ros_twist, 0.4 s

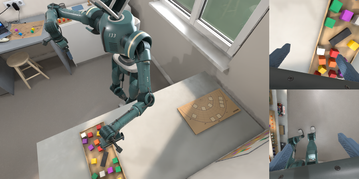R 348 -229 355, 0 0 -100, 0 -100 0, 110. L 512 434 154, 0 0 -100, 95 -31 0, 110. Base. Camera 546 685 1050, -38 -40 -83, -70 72 -3

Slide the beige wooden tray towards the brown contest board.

right_twist: {linear: {x: 0.000, y: 0.000, z: 0.000}, angular: {x: 0.00, y: 0.00, z: 0.00}}
right_gripper: {position: 0.110}
left_twist: {linear: {x: 0.014, y: -0.007, z: -0.051}, angular: {x: 0.00, y: 0.00, z: -0.01}}
left_gripper: {position: 0.070}
cmd_vel: {linear: {x: 0.000, y: 0.000}, angular: {z: 0.000}}
